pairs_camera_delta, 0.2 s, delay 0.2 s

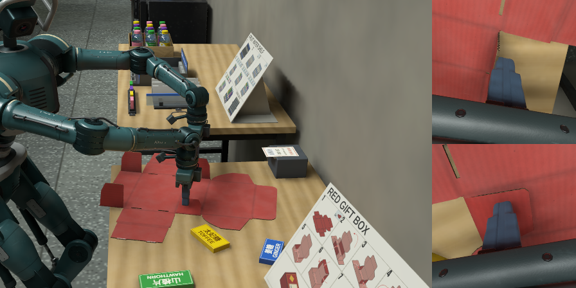R -93 176 1766, -5 92 40, 12 -39 91, 0. L -69 39 1933, -4 91 40, 11 -40 91, 0. Base. Camera 1682, 4 -91 -41

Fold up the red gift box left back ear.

R: position x=+0 y=+7 z=+3 rotation rx=-0.1 ry=-0.1 rz=+0.1 grip=+1 | L: position x=-5 y=+45 z=-27 rotation rx=-0.1 ry=+0.0 rz=+0.0 grip=+1 | base forward=+0 left=+0 turn_left=+0.0
